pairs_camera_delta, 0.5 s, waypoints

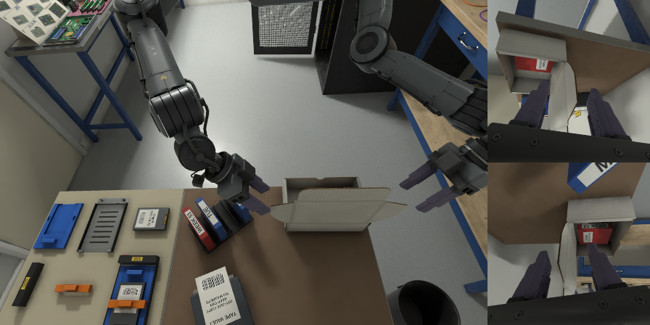R 45 86 586, 68 53 51, 4 -72 70, 52. L 387 74 557, -51 65 56, 11 70 -70, 54. Base. Camera 710, -9 -56 -82

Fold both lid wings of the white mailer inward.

R: position x=+0 y=+0 z=+1 rotation rx=+0.1 ry=+0.1 rz=+0.2 | L: position x=-5 y=+3 z=+1 rotation rx=+0.8 ry=+4.6 rz=+7.9 | base forward=+0 left=+0 turn_left=+0.0
